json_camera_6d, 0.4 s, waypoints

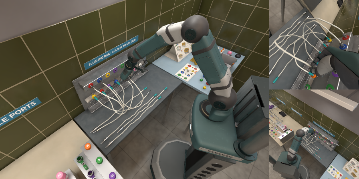R -36 -80 1032, 23 15 96, -80 59 10, 0, tips 15 39 124, 16 57 125, 6 45 62. Base. Camera 983, 1 -66 -75
{"arm": {"position": [-0.036, -0.080, 1.032], "rotation": [0.552, 0.793, -0.257, -0.800, 0.591, 0.104], "gripper": 0.000, "thumb": [0.015, 0.039, 0.124], "index": [0.016, 0.057, 0.125], "middle": [0.006, 0.045, 0.062]}, "base": [0.000, 0.000, 0.000]}

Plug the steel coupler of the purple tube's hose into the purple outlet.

{"arm": {"position": [-0.071, -0.089, 1.013], "rotation": [0.765, 0.607, -0.214, -0.613, 0.789, 0.047], "gripper": 0.000, "thumb": [0.017, 0.057, 0.117], "index": [0.019, 0.040, 0.118], "middle": [0.006, 0.045, 0.062]}, "base": [0.000, 0.000, 0.000]}
